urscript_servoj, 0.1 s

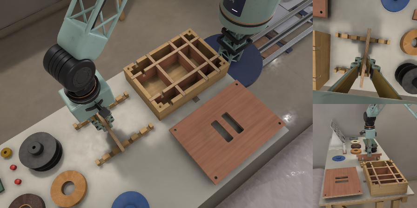R joints -13 58 70 0 52 -78, 982 212 889, 0 0 -100, 100 0 0, 11. Torso joints 147. Camera 997 595 1659, -24 -39 -89, -81 59 -4
servoj([-0.2184, 1.0153, 1.2144, 0.0015, 0.9125, -1.3553])
rq_move(239)
set_torso([0.147])

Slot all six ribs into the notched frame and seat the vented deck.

servoj([-0.2185, 0.9996, 1.2107, 0.0012, 0.9317, -1.3550])
rq_move(255)
